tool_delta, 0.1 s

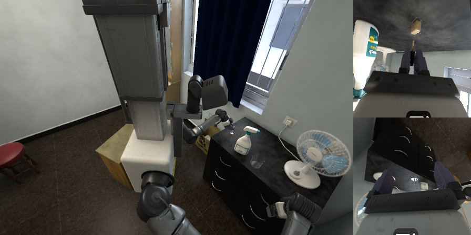R 463 757 216, 11 98 18, -99 9 14, 94. L 469 896 906, 63 75 -23, 35 0 94, 12. Base. Camera 1790, -1 65 76, 100 1 0

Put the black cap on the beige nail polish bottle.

L501500501500500500488 B500500500
